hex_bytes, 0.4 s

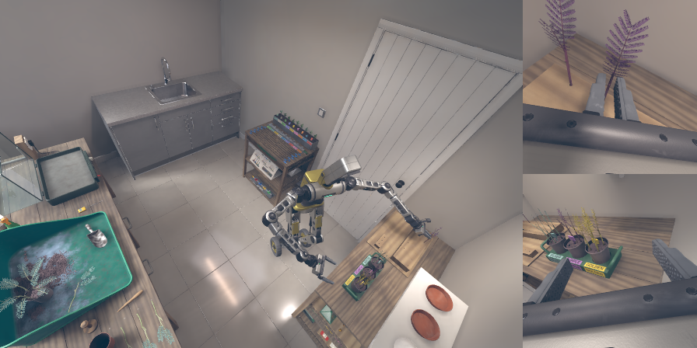R 567 1288 448, 91 26 -33, -35 0 -94, 110. L 1436 1385 776, 79 43 -43, -48 0 -88, 13. Base. Camera 1475, 8 73 68, 99 -11 0

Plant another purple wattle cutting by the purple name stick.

800800800800800800001801802872800800800E12800800800
